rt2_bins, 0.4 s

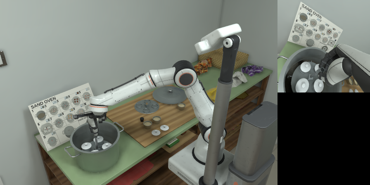R 526 415 196, 0 0 -100, 94 -35 0, 11, tips 22 48 176, 34 82 178, 9 79 177, -14 61 80, -31 59 72. Base. Camera -504 925 1110, 67 -54 -51, -64 -77 -2

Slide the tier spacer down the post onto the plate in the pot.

0 127 128 120 129 127 127 255 128 128 128 128 128 128 128 128 128 128 128 128 128 128 128 128 128 128
